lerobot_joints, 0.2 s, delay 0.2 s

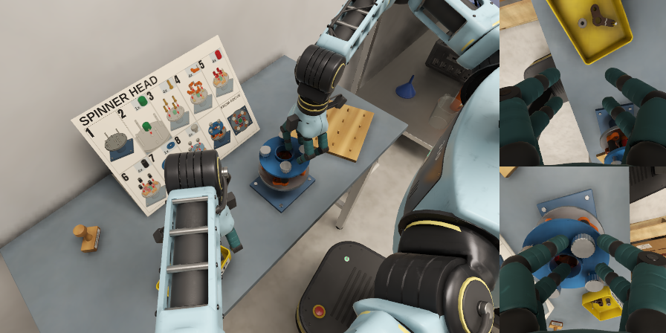R joints 109 24 -102 117 102 -75 -65, 360 -6 163, 4 7 -100, -91 42 0, 29, tips 18 -22 131, 19 23 131, -19 22 131, -19 -22 131. L joints 128 72 -122 125 -79 87 25, 386 275 175, 0 0 -100, 91 -42 0, 46, tips 19 31 131, 19 -31 131, -19 -32 131, -19 31 131. Torso joints 664. Base. Camera 184 406 739, 36 -44 -82, -82 -57 -5
{"right_j1.pos": 109.4, "right_j2.pos": 24.1, "right_j3.pos": -101.7, "right_j4.pos": 116.6, "right_j5.pos": 102.2, "right_j6.pos": -75.0, "right_j7.pos": -65.4, "right_grip.pos": 26, "right_thumb_x.pos": 18.4, "right_thumb_y.pos": -22.2, "right_thumb_z.pos": 131.1, "right_index_x.pos": 18.6, "right_index_y.pos": 22.7, "right_index_z.pos": 131.0, "right_middle_x.pos": -18.6, "right_middle_y.pos": 22.5, "right_middle_z.pos": 131.1, "right_ring_x.pos": -18.6, "right_ring_y.pos": -22.3, "right_ring_z.pos": 131.2, "left_j1.pos": 128.0, "left_j2.pos": 71.8, "left_j3.pos": -122.5, "left_j4.pos": 125.1, "left_j5.pos": -78.7, "left_j6.pos": 86.7, "left_j7.pos": 25.1, "left_grip.pos": 41, "left_thumb_x.pos": 19.1, "left_thumb_y.pos": 30.8, "left_thumb_z.pos": 130.8, "left_index_x.pos": 18.6, "left_index_y.pos": -31.5, "left_index_z.pos": 131.1, "left_middle_x.pos": -18.6, "left_middle_y.pos": -31.6, "left_middle_z.pos": 131.2, "left_ring_x.pos": -18.6, "left_ring_y.pos": 31.5, "left_ring_z.pos": 131.3, "t1.pos": 663.8, "forward.pos": 0.0, "left.pos": 0.0, "turn_left.pos": 0.0}

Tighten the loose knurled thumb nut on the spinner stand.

{"right_j1.pos": 103.8, "right_j2.pos": 24.3, "right_j3.pos": -97.0, "right_j4.pos": 115.3, "right_j5.pos": 103.8, "right_j6.pos": -79.9, "right_j7.pos": -133.4, "right_grip.pos": 26, "right_thumb_x.pos": 18.4, "right_thumb_y.pos": -21.5, "right_thumb_z.pos": 130.5, "right_index_x.pos": 18.6, "right_index_y.pos": 22.8, "right_index_z.pos": 131.0, "right_middle_x.pos": -18.6, "right_middle_y.pos": 22.3, "right_middle_z.pos": 131.1, "right_ring_x.pos": -18.6, "right_ring_y.pos": -22.0, "right_ring_z.pos": 131.0, "left_j1.pos": 128.0, "left_j2.pos": 71.8, "left_j3.pos": -122.4, "left_j4.pos": 125.1, "left_j5.pos": -78.7, "left_j6.pos": 86.7, "left_j7.pos": 25.1, "left_grip.pos": 41, "left_thumb_x.pos": 19.1, "left_thumb_y.pos": 30.6, "left_thumb_z.pos": 130.4, "left_index_x.pos": 18.6, "left_index_y.pos": -31.6, "left_index_z.pos": 131.1, "left_middle_x.pos": -18.6, "left_middle_y.pos": -31.9, "left_middle_z.pos": 130.7, "left_ring_x.pos": -18.6, "left_ring_y.pos": 32.0, "left_ring_z.pos": 131.4, "t1.pos": 663.6, "forward.pos": 0.0, "left.pos": 0.0, "turn_left.pos": 0.0}
